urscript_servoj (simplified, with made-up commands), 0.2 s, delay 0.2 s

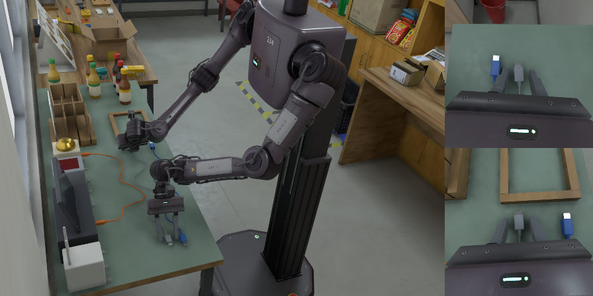R joints 25 19 -53 61 49 -91 -101, 505 -319 16, 2 -64 -76, -100 -4 1, 41. L joints 30 8 -70 57 61 -98 -101, 487 190 16, 7 63 -77, 99 -11 0, 40. Torso joints 852. Base. Camera 757 1118 1032, -34 -75 -57, -93 36 9
right: servoj([0.4369, 0.3271, -0.9168, 1.0645, 0.8600, -1.5808, -1.7688])
right: rq_move(161)
left: servoj([0.5274, 0.1429, -1.2235, 0.9869, 1.0624, -1.7151, -1.7707])
left: rq_move(163)
set_torso([0.852])
set_base([0.000, 0.000, 0.0000])

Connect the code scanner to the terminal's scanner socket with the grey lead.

right: servoj([0.4373, 0.3258, -0.9140, 1.0619, 0.8562, -1.5788, -1.7677])
right: rq_move(254)
left: servoj([0.5270, 0.1436, -1.2221, 0.9869, 1.0614, -1.7146, -1.7714])
left: rq_move(255)
set_base([0.000, 0.000, -0.0001])
